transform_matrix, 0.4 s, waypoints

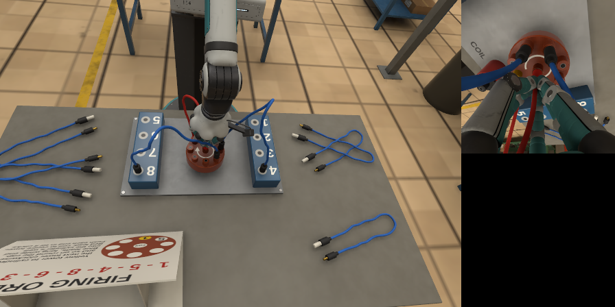R 633 55 941, -11 -8 -99, 33 -94 4, 4, tips 0 -10 146, 7 -3 151, 3 8 151, -8 9 146, -13 -6 147. Base. Camera 1055 63 1537, -54 9 -84, -2 99 12
matrix: 0.937 0.332 -0.113 0.633 0.324 -0.942 -0.082 0.055 -0.134 0.040 -0.990 0.941; gripper: 0.004; thumb: 0.000 -0.010 0.146; index: 0.007 -0.003 0.151; middle: 0.003 0.008 0.151; ring: -0.008 0.009 0.146; little: -0.013 -0.006 0.147
base: 0.000 0.000 0.000

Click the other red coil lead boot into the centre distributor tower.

matrix: 0.936 0.332 -0.114 0.633 0.324 -0.942 -0.083 0.055 -0.135 0.041 -0.990 0.944; gripper: 0.000; thumb: 0.000 -0.006 0.144; index: -0.006 0.001 0.144; middle: -0.004 -0.005 0.144; ring: -0.003 0.004 0.142; little: -0.004 -0.001 0.142
